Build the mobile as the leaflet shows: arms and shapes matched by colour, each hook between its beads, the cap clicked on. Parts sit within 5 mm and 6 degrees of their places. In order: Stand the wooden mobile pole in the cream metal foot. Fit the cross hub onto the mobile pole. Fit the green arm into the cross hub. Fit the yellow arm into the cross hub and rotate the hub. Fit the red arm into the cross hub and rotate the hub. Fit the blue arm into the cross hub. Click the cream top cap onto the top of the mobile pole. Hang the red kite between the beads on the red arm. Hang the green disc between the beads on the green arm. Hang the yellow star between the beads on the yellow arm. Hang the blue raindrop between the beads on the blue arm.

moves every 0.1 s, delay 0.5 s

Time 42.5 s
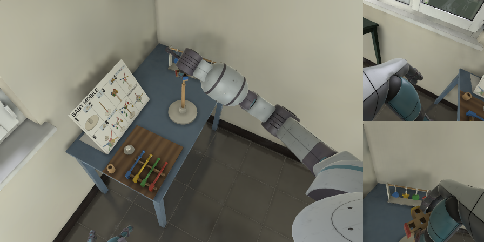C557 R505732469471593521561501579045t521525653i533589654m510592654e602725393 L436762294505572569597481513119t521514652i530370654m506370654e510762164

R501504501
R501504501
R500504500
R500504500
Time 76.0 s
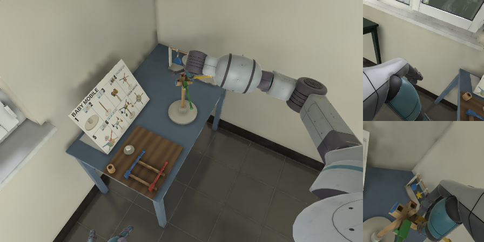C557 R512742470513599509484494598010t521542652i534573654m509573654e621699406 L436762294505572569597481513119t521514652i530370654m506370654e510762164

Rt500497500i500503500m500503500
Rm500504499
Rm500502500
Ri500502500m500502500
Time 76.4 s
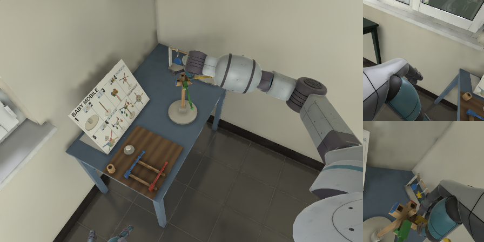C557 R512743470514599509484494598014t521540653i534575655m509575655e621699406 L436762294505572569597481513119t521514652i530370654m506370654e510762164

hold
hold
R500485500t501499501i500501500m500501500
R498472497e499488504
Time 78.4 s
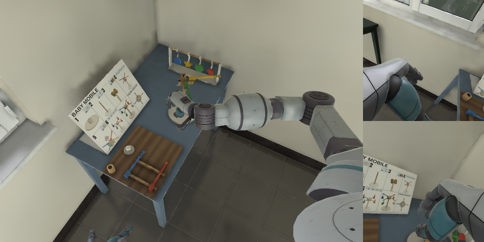C557 R490751418473592529454461580023t522536653i534579655m509580654e633712398 L436762294505572569597480513119t521514652i530370654m506370654e510762164

R482528457495489485500e466509498
R481526457494490485500e461509497
R481526457494491485500e459509495
R481529456494491486500e459511492
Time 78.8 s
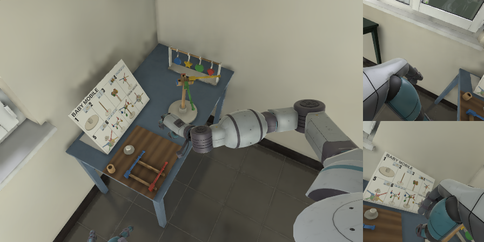C557 R483763398475593528438463569023t522536653i534579655m509580654e626719396 L436762294505572569597481513119t521514652i530370654m506370654e510762164

R481529456495491488500e462512489
R483529456496492490500e466514486
R485529459497493494500e472514485
R487527465498493496500
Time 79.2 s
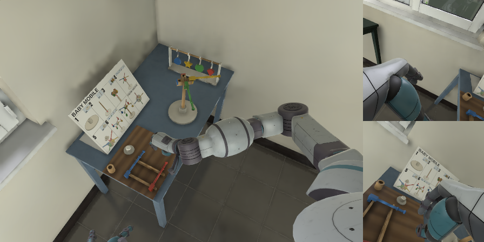C557 R476775379493598519422483560023t522536653i534579655m509580654e610724394 L436762294505572569597481513119t521514652i530370654m506370654e510762164

R491523476498495498500
R495517486499497500500
R499511495
hold
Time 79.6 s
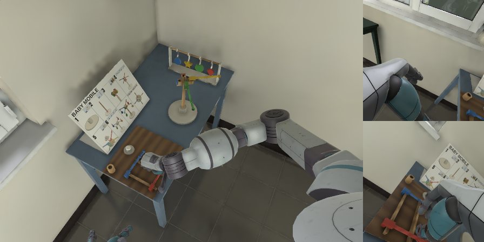C557 R469787361506599513414498551023t522536653i534579655m509580654e595729389 L436762294505572569597481513119t521514652i530370654m506370654e510762164

hold
hold
R498510496499500500500
R496520493
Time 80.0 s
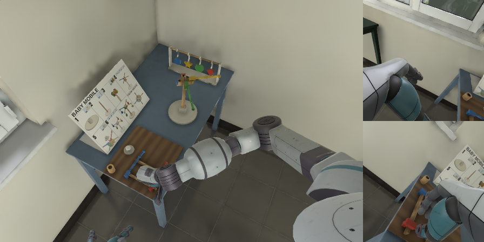C557 R466795353507599513411500546023t522536653i534579655m509580654e591733385 L436762294505572569597481513119t521514652i530370654m506370654e510762164

R498522494
R499516499500500501500e500504497
R500509501
hold
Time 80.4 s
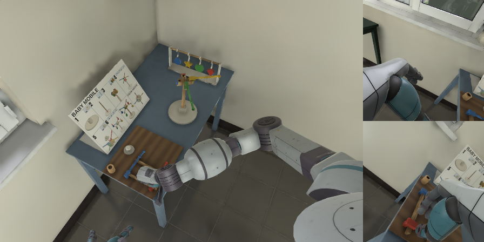C557 R466796353507599512411500546023t522536653i534579655m509580654e591734384 L436762294505572569597481513119t521514652i530370654m506370654e510762164

hold
hold
Rt500503500i500498500m500498500
Rt500506500i500495500m500495500
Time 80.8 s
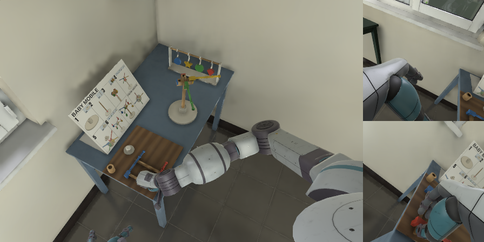C557 R465804352506599512411500546023t522536653i534579655m509580654e591737382 L436762294505572569597480513119t521514652i530370654m506370654e510762164

Ri500495500
Rt500505500i500495500m500495500
Rt500505498i499497499m500498499
Rt501516495i499493498m499494497
Rt503524491i498489496m499490495
Rt503521493i498490497m499491496
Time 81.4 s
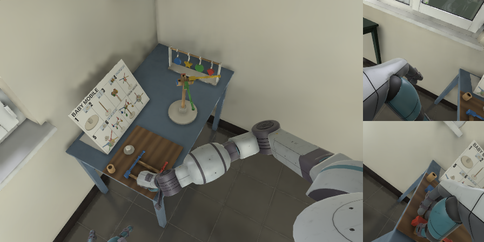C557 R465804351506599511411500546016t522540654i534576655m509577654e591737382 L436762294505572569597481513119t521514652i530370654m506370654e510762164

Ri498489496m499490496
hold
hold
R500486500t502519493
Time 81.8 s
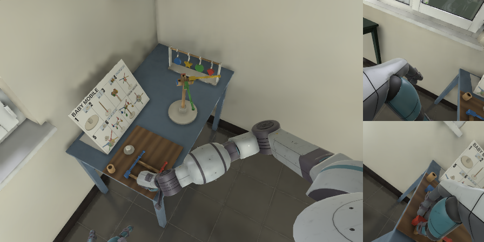C557 R465804351506599511411500546011t521543653i534574655m509575654e591737382 L436762294505572569597481513119t521514652i530370654m506370654e510762164

R500471501t502519494i499490497
R501460509500499500500t502518494m500491496e501483514
R503458518500497500500e505477519
R505460530500496500500e512473523
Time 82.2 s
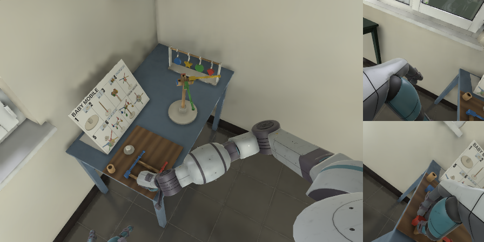C557 R465804351506599511411500546010t521544653i533574655m509574654e591737382 L436762294505572569597481513119t521514652i530370654m506370654e510762164

R508465539500495500500t502517495i498491497m499492497
R509469545500495500500t502516495m499493497
R509470546499494500500i498490497
R509471546499494500500t503513496i498491497
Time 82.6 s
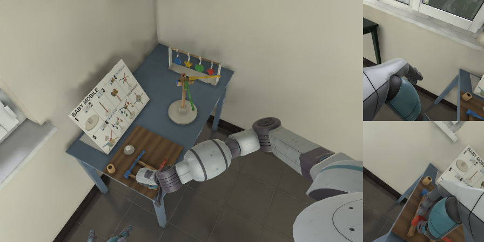C557 R466791354506599512411500545010t521543653i534574655m509574654e592730388 L436762294505572569597481513119t521514652i530370654m506370654e510762164

R510472547500494500500m500495498e522469518
R510473547500493500500t503512496e522469517
R510472547500493500500i499491497e521471514
R510474547499493500500t502511497e520474512
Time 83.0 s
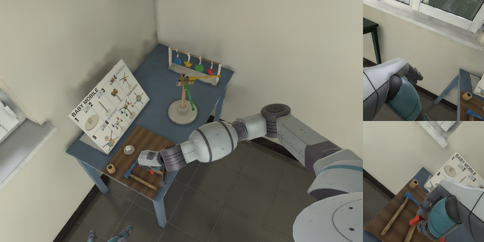C557 R469777371504599513408499538008t521545653i534574655m509572653e601719397 L436762294505572569597480513119t521514652i530370654m506370654e510762164

R510473547500493501500e519475510
R510474547500493501500m499496498e518476508
R510473548500493501500i499492497
R511474548499493500500t502511497
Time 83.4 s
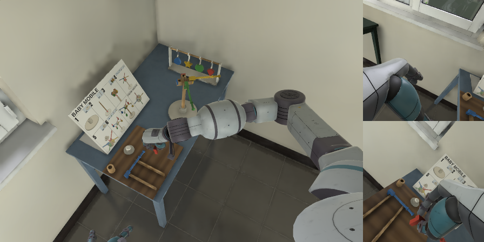C557 R473765390503599513404499529009t521544653i533574655m509572653e611706404 L436762294505572569597480513119t521514652i530370654m506370654e510762164

R511475547499493500500
R511474547500493501500
R512475547500493501500
R514477548500493500500
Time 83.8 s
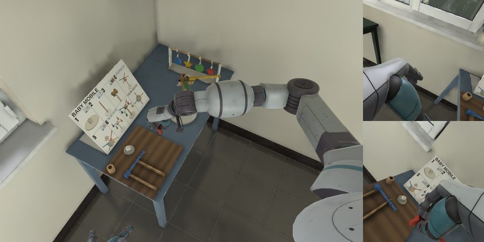C557 R477754411501599514402499518009t521544653i534574655m509572653e618696407 L436762294505572569597481513119t521514652i530370654m506370654e510762164

R514476548500493501500e502486504
R516478548500493501500e501487504
R518481548501494500500e499490503
R520484548501494500500e497493502
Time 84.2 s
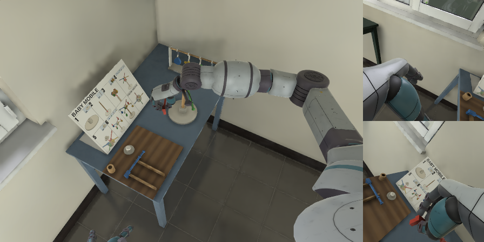C557 R482743431499599513400498508009t521544653i534574654m509572653e622689409 L436762294505572569597481513119t521514652i530370654m506370654e510762164

R522486547500494500500e496494501
R524493542500494500500e497497501
R523499536500495500500e498498500
R518505526501497500500
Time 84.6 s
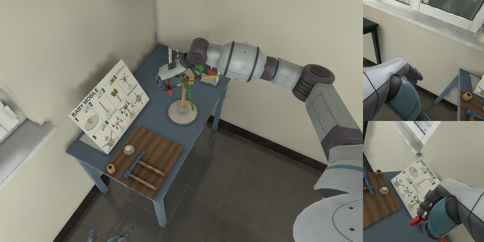C557 R488734451497599513400498497009t521544653i534574654m509572653e622684410 L436762294505572569597480513119t521514652i530370654m506370654e510762164

R511507516501498500500
R505507506t503512497
hold
hold
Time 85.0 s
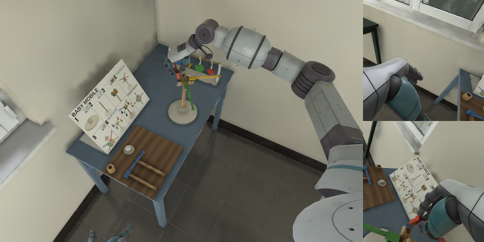C557 R498729470495599513401497488009t521544653i534574654m509572653e621683411 L436762294505572569597480513119t521514652i530370654m506370654e510762164

hold
R501500499502500501500t503510497i498493498
R502500499503501503500
R503501499505501504500t503509497
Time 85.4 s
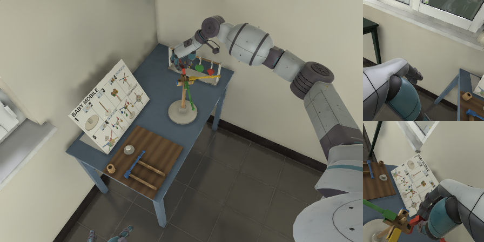C557 R502731476495599513401497485009t521544653i534574654m509572653e621683411 L436762294505572569597481513119t521514652i530370654m506370654e510762164

R504501499506501505500m500497499
R504501498508501507500t502509498
R504502497509501508500t502511497m500496498
R504501497509500508500i499492497
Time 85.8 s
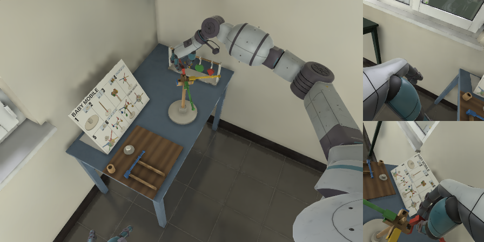C557 R502731476494599515401496485009t522544653i534574655m508572653e623684410 L436762294505572569597480513119t521514652i530370654m506370654e510762164

R504500498508500507500
R504502498507500506500t502510497m500497499
R503502498506500505500
R501501499504500503500
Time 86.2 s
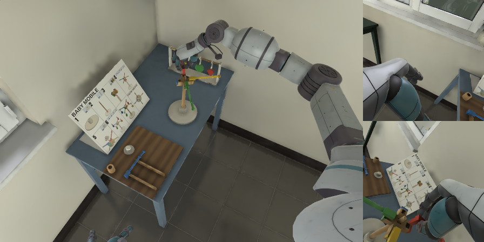C557 R503732476486596525401490486009t522543653i533574655m509572653e632686409 L436762294505572569597480513119t521514652i530370654m506370654e510762164

R501500500503500502500
hold
hold
hold
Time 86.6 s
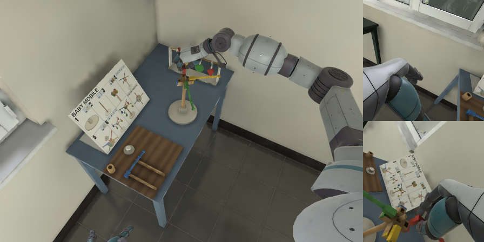C557 R504732475477591535403482485009t522543653i534574654m509572653e640687407 L436762294505572569597480513119t521514652i530370654m506370654e510762164

hold
R500502499500499501500
R500504499
R500505500501499501500
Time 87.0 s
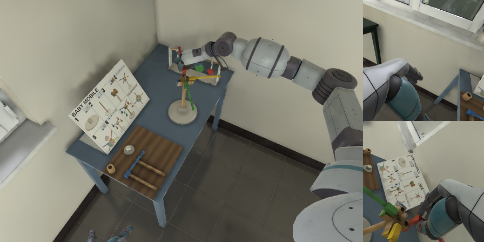C557 R505732475475589539403480484009t522543653i534574654m509572653e642687406 L436762294505572569597481513119t521514652i530370654m506370654e510762164

R499504500
R500505499
R500505499
R500505500
R499505501
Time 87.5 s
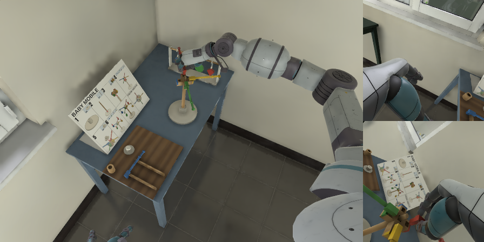C557 R505733475474589539404479483009t522543653i534574654m509572653e642688406 L436762294505572569597481513119t521514652i530370654m506370654e510762164

R497504502
R496504503
R496504503
R498504502
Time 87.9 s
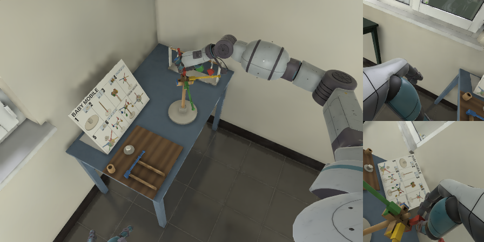C557 R504735475473588539404478483009t522543653i534574654m509572653e642689406 L436762294505572569597481513119t521514652i530370654m506370654e510762164

R500504500
R501504499
R501504499
R501504499
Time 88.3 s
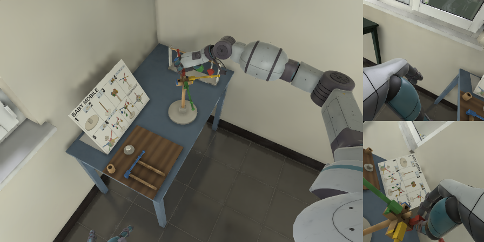C557 R503737476473588539404478483009t522543653i534574654m509572653e640690406 L436762294505572569597481513119t521514652i530370654m506370654e510762164

R501505499
R500505500e500498500
R499504500
R499503501t501510497i499493498m500496498
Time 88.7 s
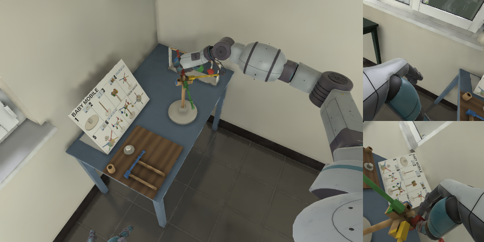C557 R503739476473588539404478483009t522543653i534574654m509572653e640690406 L436762294505572569597481513119t521514652i530370654m506370654e510762164

R500506500
R500504500
hold
hold
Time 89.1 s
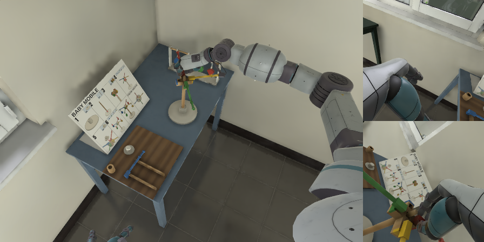C557 R503741476473588539404478483009t522543653i534574654m509572653e640690406 L436762294505572569597481513119t521514652i530370654m506370654e510762164

hold
hold
R501501500500505500500t501509498
R502501500500511500500
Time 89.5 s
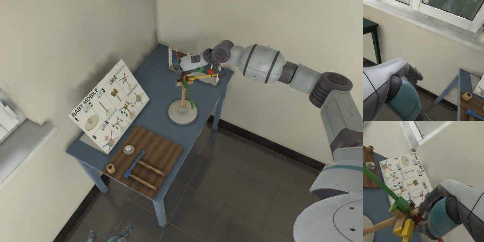C557 R503742476473588539404478483009t522543653i534574654m509572653e640691406 L436762294505572569597481513119t521514652i530370654m506370654e510762164

R503501500500515500500i498494498
R504501500500517500500
R503501499501518500500t502508498i499495499
R503501499501519500500
R503500499500519500500t503507498m499496498
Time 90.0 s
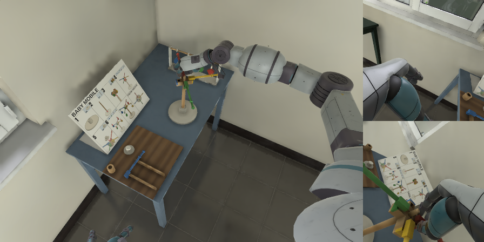C557 R503742476476588541403478490009t521543653i534573654m509572653e641690406 L436762294505572569597481513119t521514652i530370654m506370654e510762164

R503500498500519500500i499496498
R502500498501519499500t502506498m499497498
R502501499501519499500i499496499m500498499
R502501498501519500500t502508498i499495499m500497499
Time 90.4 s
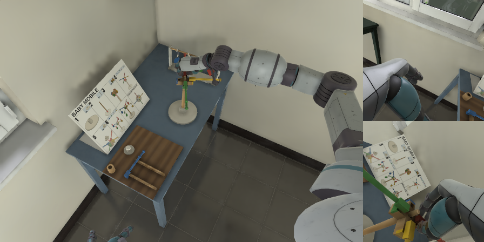C557 R506742476488588545404478515009t521543653i534574655m509572653e643690405 L436762294505572569597480513119t521514652i530370654m506370654e510762164

R503500498501519500500t503513496i499492498m500495498
R503500497501518499500m500494497e485508501
R502500497500518499500
R502500497500519499500t502512497
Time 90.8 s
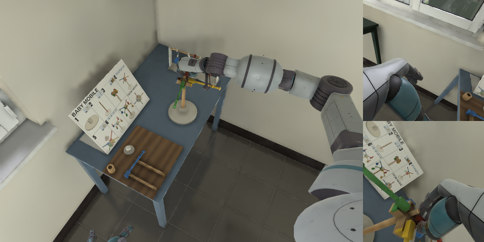C557 R507742475500588547411479541010t521543653i533574654m509572653e640695404 L436762294505572569597481513119t521514652i530370654m506370654e510762164

R501500497501519499500t502511497
R501500497501519499500m499495498
R501501497500519499500t502511497i499493498
R501501497500519499500t502510497
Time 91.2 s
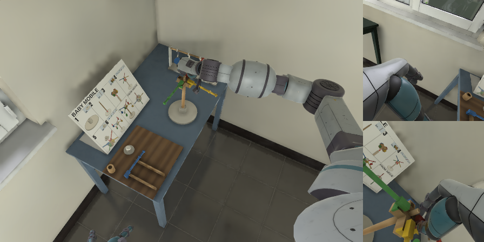C557 R509742474512588545425478563009t522544653i534574655m509572653e635699404 L436762294505572569597481513119t521514652i530370654m506370654e510762164

R501501496500519499500
R500501496500519499500t502509498i499494498e472505500
R500501496500519499500m500496498
R500500496500518499500t503508498
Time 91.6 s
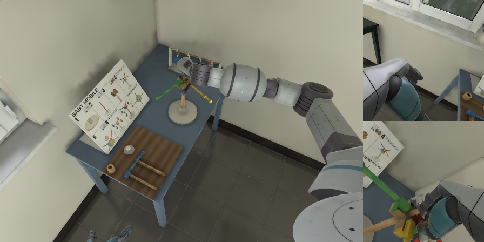C557 R510742473524588540445478581009t521543653i534574655m509572653e626704404 L436762294505572569597481513119t521514652i530370654m506370654e510762164

R500501497500516499500
R500501497500513498500i499495498
R499501498500510499500t502507498
R500501499500506499500
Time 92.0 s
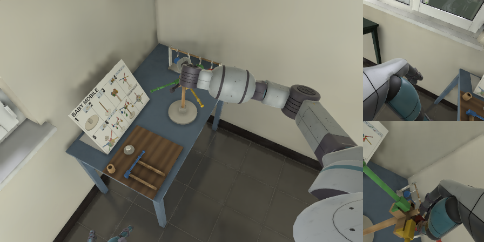C557 R511742471534589532469478593009t521543653i534573655m509572653e615706404 L436762294505572569597481513119t521514652i530370654m506370654e510762164

Rt502508498
Rt503510497i499494498
Rt503511497m499495498
Rt502508498i499495499m499496498
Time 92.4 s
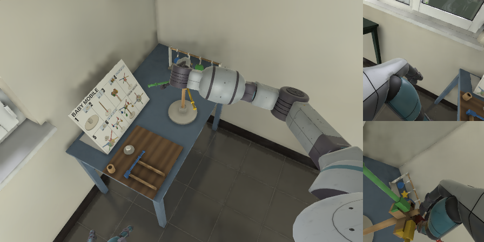C557 R511742469540588525488478597009t521543653i534573654m509572653e606708403 L436762294505572569597481513119t521514652i530370654m506370654e510762164

Rt501502500i500498500m500499500
Rt500499500i500500499m501500500
Rt500499500i500500499m500501500
Rt500499500i500501500m500501500
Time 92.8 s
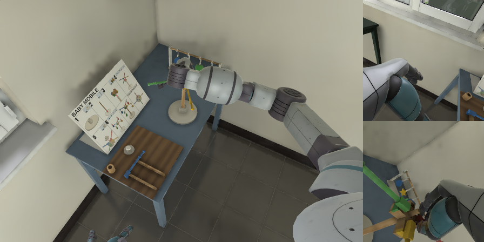C557 R511742469541588524489478597009t521543653i534574654m509572653e605708403 L436762294505572569597481513119t521514652i530370654m506370654e510762164

Rt500499500i500501500m500502500
Rt500497500i500503500m500504500
Rt500496500i500504500m500506500
Ri500503500m500504500
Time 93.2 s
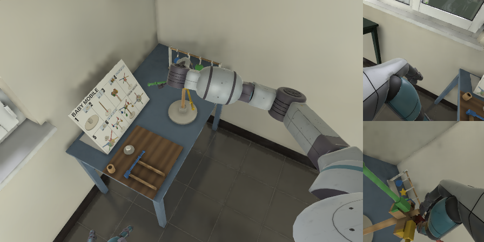C557 R511742469541588524489478597012t521541653i534575654m509572653e605708403 L436762294505572569597481513119t521514652i530370654m506370654e510762164

Rm500502501
Rm500501501
hold
hold
R500485500t501499500i500501500m500501500
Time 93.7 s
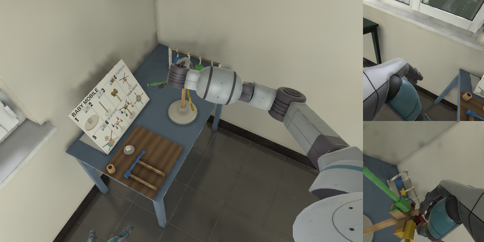C557 R511742469541588524489478597019t521538653i534578654m509577653e605708403 L436762294505572569597481513119t521514652i530370654m506370654e510762164

R498471498500499501500
R489471485499496503500e499490504
R479485469499492504500e499498501
R473499460499490508500e502509496
